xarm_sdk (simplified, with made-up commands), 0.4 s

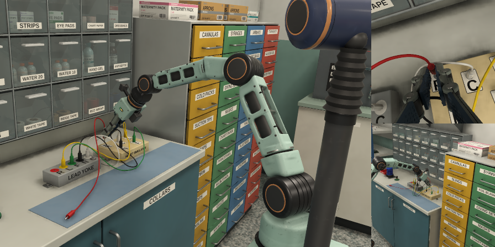R 759 -67 978, 66 6 -75, 7 -100 -2, 11. Base. Camera -214 887 1431, 52 -80 -29, -83 -56 6
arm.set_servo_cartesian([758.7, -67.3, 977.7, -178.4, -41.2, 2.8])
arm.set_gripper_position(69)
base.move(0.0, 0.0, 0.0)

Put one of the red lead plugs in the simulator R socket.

arm.set_servo_cartesian([759.1, -67.3, 959.6, -177.5, -41.0, 2.2])
arm.set_gripper_position(0)
